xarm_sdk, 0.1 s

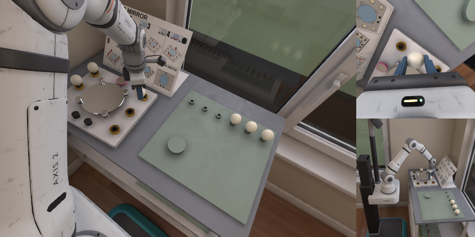R 545 255 133, 1 0 -100, -68 -73 -1, 44. Base. Camera 205 -106 671, 50 26 -82, 56 -82 8
arm.set_servo_cartesian([545.3, 255.1, 132.7, -179.7, -0.7, -42.9])
arm.set_gripper_position(337)
base.move(0.0, 0.0, 0.0)

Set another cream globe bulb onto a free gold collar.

arm.set_servo_cartesian([517.6, 298.1, 133.5, -179.6, 0.0, -33.4])
arm.set_gripper_position(262)
